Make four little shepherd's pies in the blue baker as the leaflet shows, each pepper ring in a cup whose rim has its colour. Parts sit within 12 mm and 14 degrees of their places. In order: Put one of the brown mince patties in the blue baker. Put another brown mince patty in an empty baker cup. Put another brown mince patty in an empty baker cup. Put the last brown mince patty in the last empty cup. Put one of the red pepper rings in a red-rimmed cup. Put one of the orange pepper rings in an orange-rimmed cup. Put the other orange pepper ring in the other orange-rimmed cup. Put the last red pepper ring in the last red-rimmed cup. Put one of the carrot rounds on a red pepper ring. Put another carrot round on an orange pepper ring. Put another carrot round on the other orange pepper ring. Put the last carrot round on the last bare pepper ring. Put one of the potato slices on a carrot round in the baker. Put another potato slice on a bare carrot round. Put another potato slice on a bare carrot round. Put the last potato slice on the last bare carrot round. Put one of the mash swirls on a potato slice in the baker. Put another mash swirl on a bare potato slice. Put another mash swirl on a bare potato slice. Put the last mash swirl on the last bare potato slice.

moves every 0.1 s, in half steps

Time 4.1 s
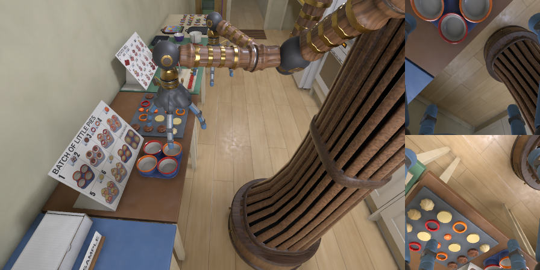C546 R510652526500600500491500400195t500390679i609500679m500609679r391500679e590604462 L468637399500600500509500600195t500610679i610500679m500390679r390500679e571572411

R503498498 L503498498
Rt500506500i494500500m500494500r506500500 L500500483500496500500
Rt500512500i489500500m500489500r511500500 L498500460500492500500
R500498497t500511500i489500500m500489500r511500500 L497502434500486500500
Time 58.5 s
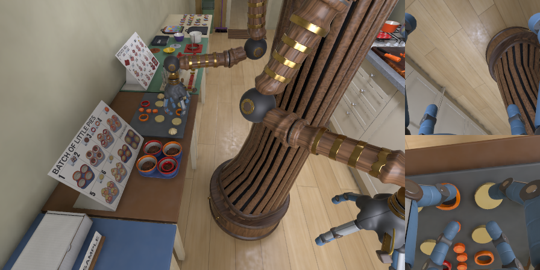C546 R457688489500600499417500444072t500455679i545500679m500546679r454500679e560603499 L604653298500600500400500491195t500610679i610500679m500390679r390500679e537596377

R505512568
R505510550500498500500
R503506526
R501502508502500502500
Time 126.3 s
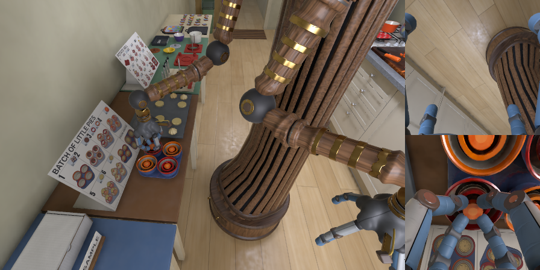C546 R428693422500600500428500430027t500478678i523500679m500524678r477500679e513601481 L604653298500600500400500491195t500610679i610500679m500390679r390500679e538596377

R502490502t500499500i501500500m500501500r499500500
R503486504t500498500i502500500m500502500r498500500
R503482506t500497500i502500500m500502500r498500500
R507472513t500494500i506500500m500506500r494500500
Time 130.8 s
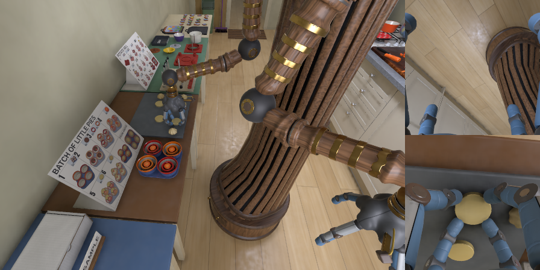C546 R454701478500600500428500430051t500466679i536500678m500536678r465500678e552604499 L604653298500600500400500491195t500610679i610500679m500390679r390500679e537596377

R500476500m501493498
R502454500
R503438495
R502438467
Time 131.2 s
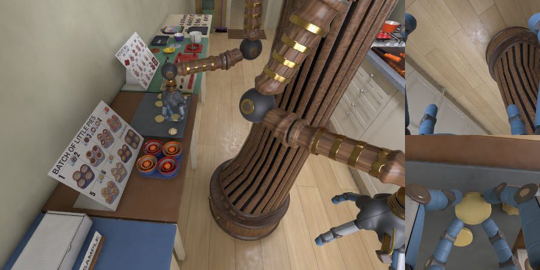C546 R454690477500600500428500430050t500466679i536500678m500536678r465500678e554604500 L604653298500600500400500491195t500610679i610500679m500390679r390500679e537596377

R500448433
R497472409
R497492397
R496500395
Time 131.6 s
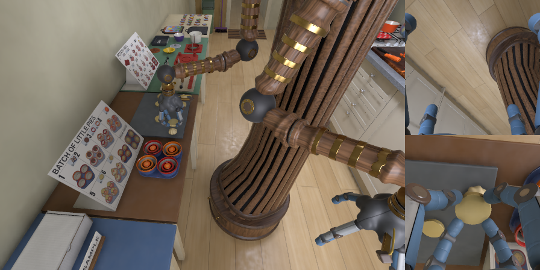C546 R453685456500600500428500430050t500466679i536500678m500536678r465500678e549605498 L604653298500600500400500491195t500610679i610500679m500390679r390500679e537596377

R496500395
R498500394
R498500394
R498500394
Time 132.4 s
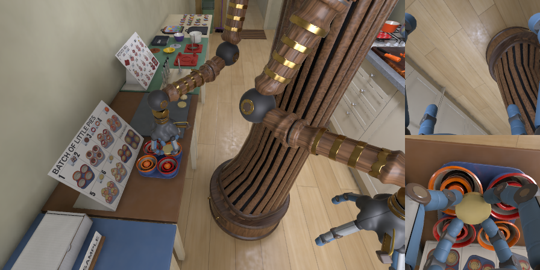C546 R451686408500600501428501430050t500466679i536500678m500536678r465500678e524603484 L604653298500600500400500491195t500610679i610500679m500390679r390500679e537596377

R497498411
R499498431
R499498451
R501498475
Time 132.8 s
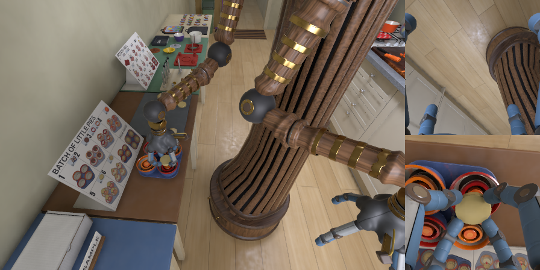C546 R451686394500600501428500430050t500466679i536500678m500536678r465500678e515600476 L604653298500600500400500491195t500610679i610500679m500390679r390500679e537596377

hold
hold
hold
R501520504
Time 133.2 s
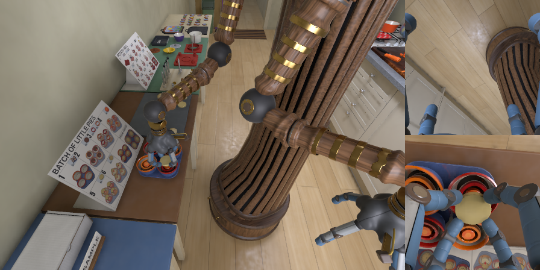C546 R451686394500600500428500430050t500466679i536500678m500536678r465500678e514600475 L604653298500600500400500491195t500610679i610500679m500390679r390500679e537596377

R503540504
R503536504
R501522504
hold
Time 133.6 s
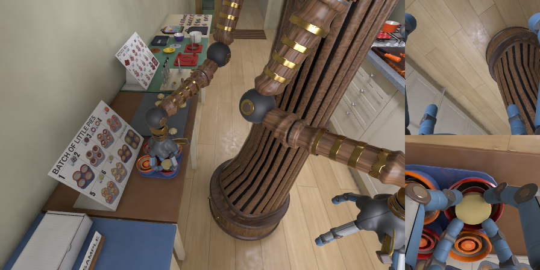C546 R451694394500600500428500430050t500466679i536500678m500536678r465500678e514600475 L604653298500600500400500491195t500610679i610500679m500390679r390500679e537596377

hold
hold
hold
Rt500504498i495500498m500495498r504500498
R502496502t500501500i498500500m500498500r501500500
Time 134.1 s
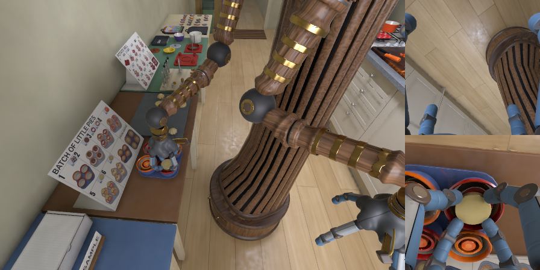C546 R451693394500600500428500430051t500466679i536500678m500536678r465500678e514600475 L604653298500600500400500491195t500610679i610500679m500390679r390500679e537596377

R502494502t500499500i501500500m500501500r499500500
R500490502t500499500i501500500m500501500r499500500
R500486502t500498500i502500500m500502500r498500500
R501480504t500498500i503500500m500502500r498500500
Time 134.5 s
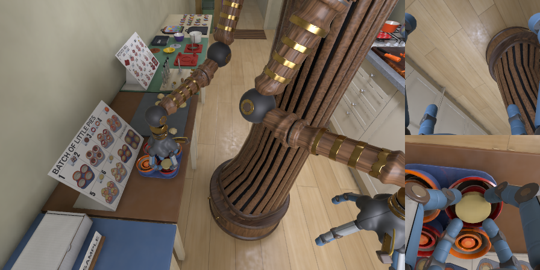C546 R451691394500600500428500430055t500464679i538500679m500538679r463500678e514600475 L604653298500600500400500491195t500610679i610500679m500390679r390500679e537596377

R499472514t500493500i506500500m500506500r494500500
R495468527t500492500i506500500m500506500r493500500
R488478553
R480492579m500503500
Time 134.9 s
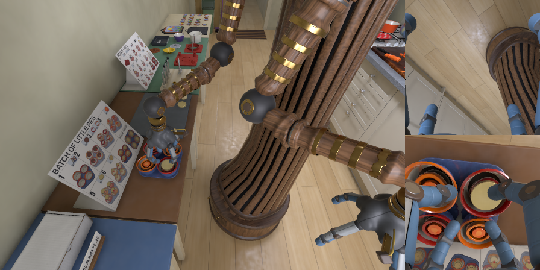C546 R449686403500600500429500430068t500456679i544500679m500544679r457500678e517601479 L604653298500600500400500491195t500610679i610500679m500390679r390500679e537596377

R477498594
R476500600
R476500600
R476500598
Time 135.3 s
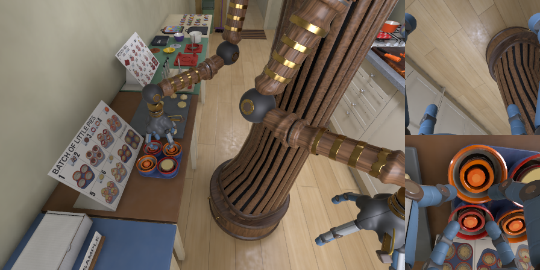C546 R443686424500600499429499430070t500455679i544500679m500545679r456500678e525604487 L604653298500600500400500491195t500610679i610500679m500390679r390500679e537596377

R474498599
R476500598
R476500600
R476500600
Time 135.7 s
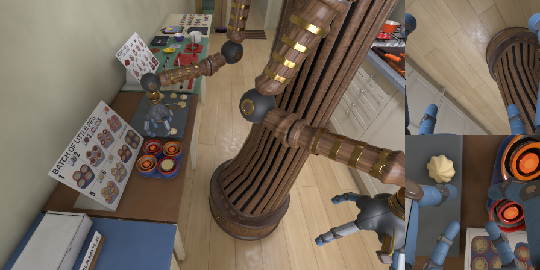C546 R437686446500600499429499430070t500455679i544500679m500545679r456500678e530605491 L604653298500600500400500491195t500610679i610500679m500390679r390500679e538596377

R476500598
R476500598
R474502599
R475506596
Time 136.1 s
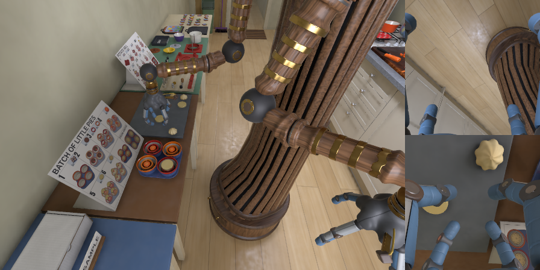C546 R432687467500600499429500430070t500455679i544500679m500545679r456500678e532605494 L604653298500600500400500491195t500610679i610500679m500390679r390500679e537596377

R477512592
R479514583
R484512566
R490508547
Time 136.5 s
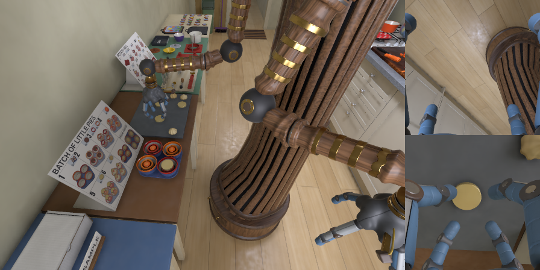C546 R427689484500600499429500430070t500455679i544500679m500545679r456500678e530605495 L603653298500600500400500491195t500610679i610500679m500390679r390500679e537596377

R495504525
hold
hold
hold
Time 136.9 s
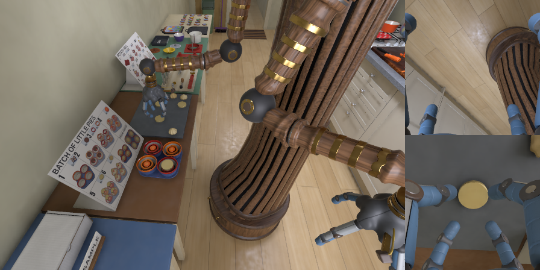C546 R427690486500600500428500430070t500455679i544500679m500545679r456500678e530605495 L604653298500600500400500491195t500610679i610500679m500390679r390500679e537596377

hold
hold
R504500499
hold
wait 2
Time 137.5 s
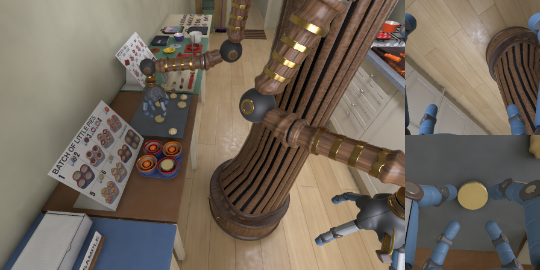C546 R427690485500600500428500430070t500455679i544500679m500545679r456500678e530605495 L604653298500600500400500491195t500610679i610500679m500390679r390500679e537596377

R502520500
R502540500
R502544500
R500536502
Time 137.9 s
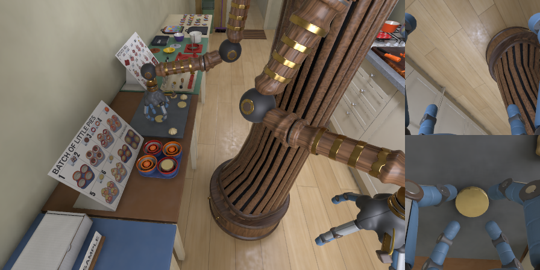C546 R427697485500600500428500430070t500455679i544500679m500545679r456500678e529604495 L604653298500600500400500491195t500610679i610500679m500390679r390500679e537596377

R500526502
R500516502
hold
hold
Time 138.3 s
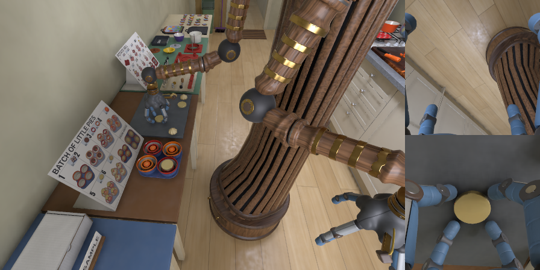C546 R427701485500600500428500430070t500455679i544500679m500544679r456500678e527604495 L604653298500600500400500491195t500610679i610500679m500390679r390500679e537596377

hold
Ri501500500
Rt500503500i498500500m500498500r502500500
Rt500505500i496500500m500496500r504500500
hold
Rt500505500i496500500m500496500r504500500
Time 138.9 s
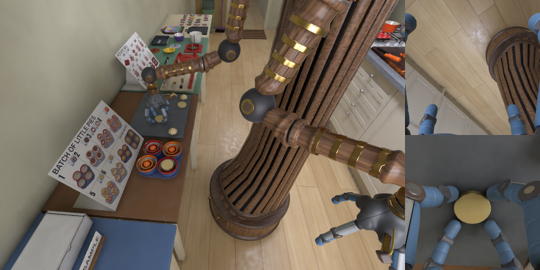C546 R427701485500600500428500430063t500459679i542500679m500542678r459500678e527604495 L604653298500600500400500491195t500610679i610500679m500390679r390500679e537596377

Rt500505500i496500500m500496500r504500500
Rt500505500i496500500m500496500
Rt500505500i496500500m500496500r504500500
Rt500505500i496500500m500496500r504500500
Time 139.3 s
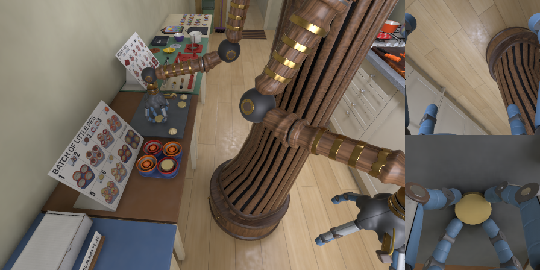C546 R427701485500600500428500430053t500464679i537500679m500537679r463500678e527604495 L604653298500600500400500491195t500610679i610500679m500390679r390500679e537596377

Rt500502500i496500500m500496500
Rt500499500i501500500m500501500r504500500
Rt500503499i496500499m500496499r503500499
Rt500507497i492500497m500493497r507500497
R504502501r506500497
R502494502t500506498
R502480502
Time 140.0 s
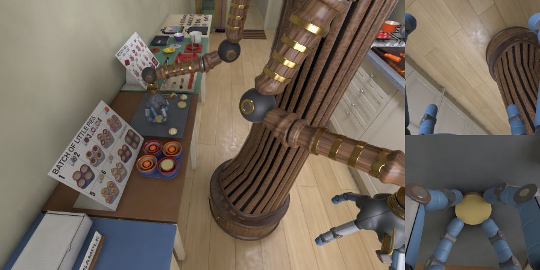C546 R427700485500600500428500430050t500466679i536500679m500536678r465500678e528604495 L603653298500600500400500491195t500610679i610500679m500390679r390500679e537596377

R502456500
R501440496
R501438473
R502444445
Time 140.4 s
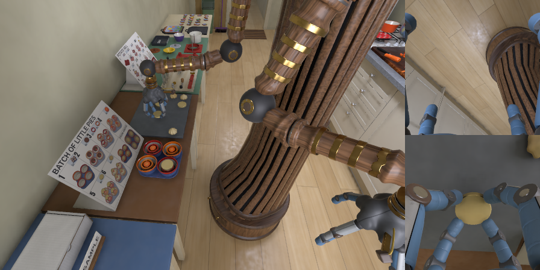C546 R427689483499600500428499430050t500466679i536500679m500536678r465500678e530605495 L604653298500600500400500491195t500610679i610500679m500390679r390500679e537596377

R501466420
R499490407
R500500402
R500500402
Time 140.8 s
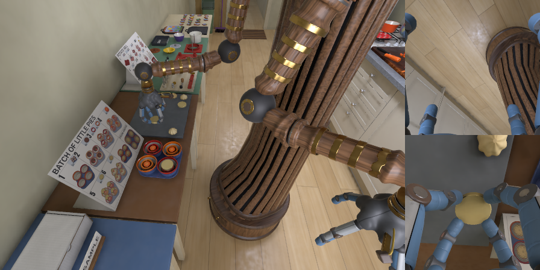C546 R427685463500600500428500430050t500466679i536500679m500536678r465500678e526604492 L603653298500600500400500491195t500610679i610500679m500390679r390500679e537596377

R500500402
R500500402
R500500402
R500500402
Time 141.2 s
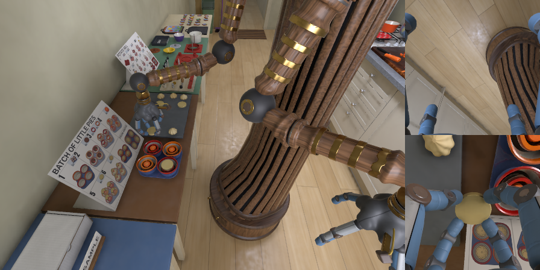C546 R426685441500600501428500430050t500466679i536500679m500536678r465500678e519603487 L604653298500600500400500491195t500610679i610500679m500390679r390500679e537596377

R500500402
R500498404
R500498404
R500498404
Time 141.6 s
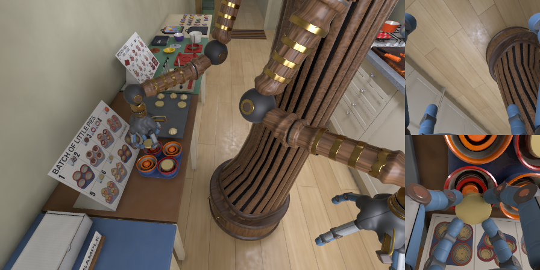C546 R426686419500600501428501430050t500466679i536500679m500536678r465500678e509599479 L604653298500600500400500491195t500610679i610500679m500390679r390500679e537596377

R499498411
R499498419
R500498435
R502498455
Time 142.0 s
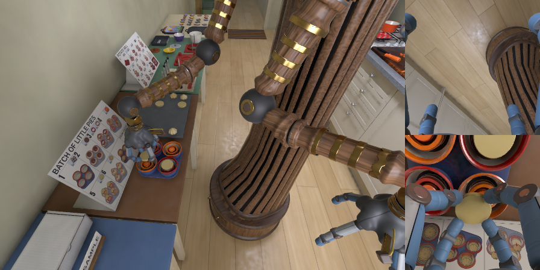C546 R426686400500600501428501430050t500466679i536500679m500536678r465500678e501595470 L604653298500600500400500491195t500610679i610500679m500390679r390500679e537596377

R502498477
hold
hold
hold
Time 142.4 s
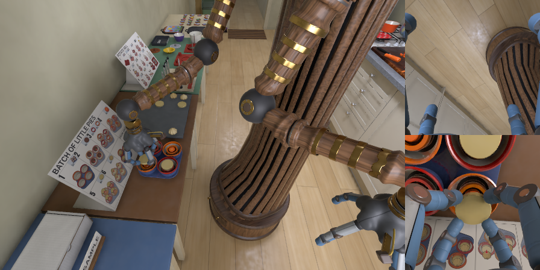C546 R426686397500600500428500430050t500466679i536500679m500536678r465500678e500594468 L604653298500600500400500491195t500610679i610500679m500390679r390500679e537596377

hold
hold
R501498504
hold
R501498504
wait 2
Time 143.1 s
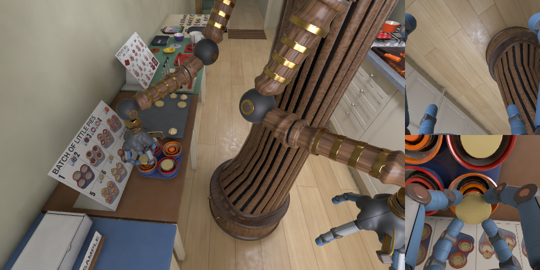C546 R426686397500600500428500430050t500466679i536500679m500536678r465500678e500594468 L604653298500600500400500491195t500610679i610500679m500390679r390500679e537596377

R500518502m501494498
R498538502
R500536502
R502520502
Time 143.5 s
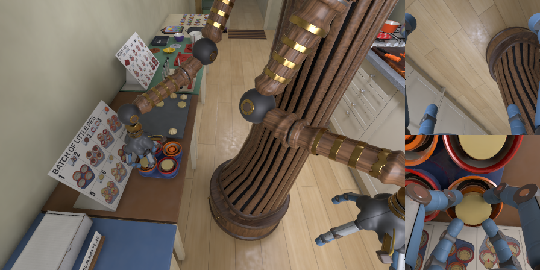C546 R425692397500600500428500430050t500466679i536500679m500536678r465500678e498593466 L604653298500600500400500491195t500610679i610500679m500390679r390500679e537596377

R503508504
hold
hold
hold
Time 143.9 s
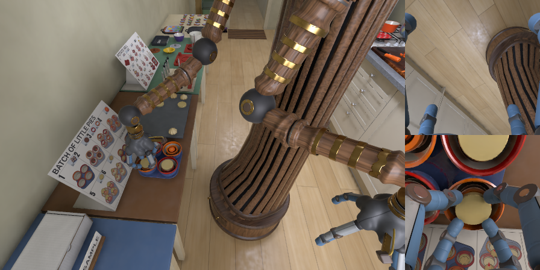C546 R425693397500600500428500430050t500466679i536500679m500536678r465500678e498593466 L604653298500600500400500491195t500610679i610500679m500390679r390500679e537596377

R500496502t500503498i494500498m501495498r504500498
Rt500501499i498500499m500498499r501500499
R500494502t500499500i501500500m500501500r499500500
R502490502t500499500m500501500r499500500
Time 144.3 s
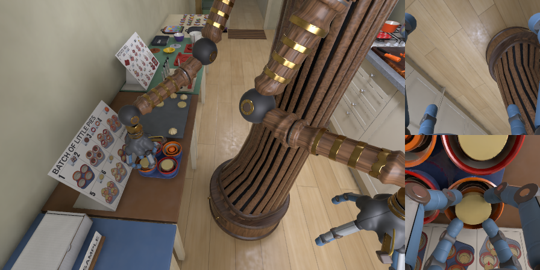C546 R425693397500600500428500430053t500465679i537500679m500537679r464500678e498593466 L604653298500600500400500491195t500610679i610500679m500390679r390500679e537596377

R502484502t500498500i502500500m500502500r498500500
R501480506t500498500i502500500m500502500r497500500
R501474516t500493500i506500500m500506500r494500500
R500468533t500492500i506500500m500507500r493500501
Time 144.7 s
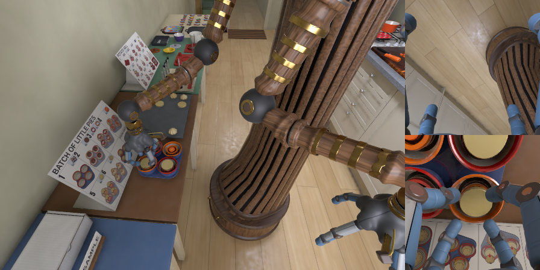C546 R425688399500600500429500430061t500460679i541500679m500541679r460500678e500594468 L604653298500600500400500491195t500610679i610500679m500390679r390500679e537596377

R499476561i505500500m500505500
R498492588
R497500604r498500500
R498500610
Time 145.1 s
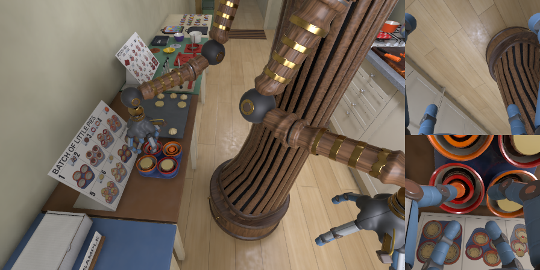C546 R425686418500600499429499430069t500456679i544500679m500545679r456500679e507599478 L604653298500600500400500491195t500610679i610500679m500390679r390500679e537596377

R498500610
R496500611
R496500611
R498500610
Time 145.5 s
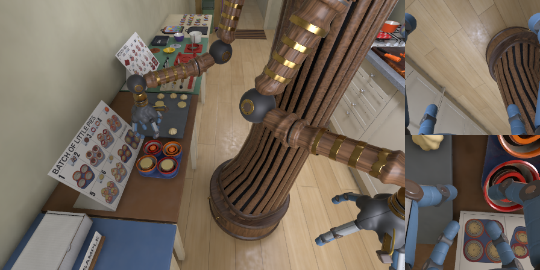C546 R424686442500600499429499430069t500456679i544500679m500545679r455500679e517602487 L604653298500600500400500491195t500610679i610500679m500390679r390500679e538596377

R498500610
R498500610
R496500611
R496498609
